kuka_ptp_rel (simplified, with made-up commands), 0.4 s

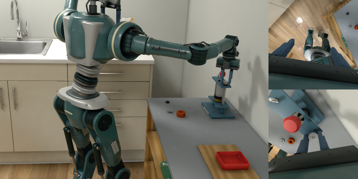R joints 79 60 -75 67 -98 93 167, 517 -482 1022, 0 -1 -100, 31 -95 1, 28. L joints 131 41 -82 123 -45 100 -92, 259 126 1270, 0 0 -100, 0 -100 0, 110. Torso joints 472. Base. Camera -1093 -1340 1626, 68 64 -36, 69 -72 4

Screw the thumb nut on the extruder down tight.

R: PTP_REL {A1 0.13, A2 0.11, A3 -0.27, A4 0.25, A5 0.12, A6 -0.22, A7 -44.22}
R: GRIP(43.4)
